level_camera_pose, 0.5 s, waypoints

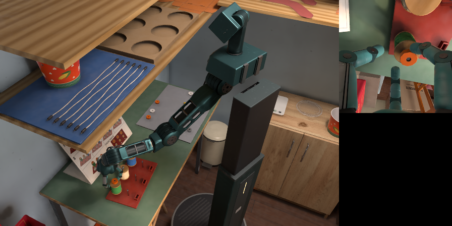R -284 1238 901, 1 100 1, 77 0 -64, 50, tips 0 -32 152, 32 19 154, -26 15 152. Base. Camera 2223, 1 66 75, 100 -1 0
R429810475501600501577500436050t500500500i500500500m500500500 B500500500

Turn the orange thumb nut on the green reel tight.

R440809474500600500577500436045t500501500i494496499m500500499 B500500501
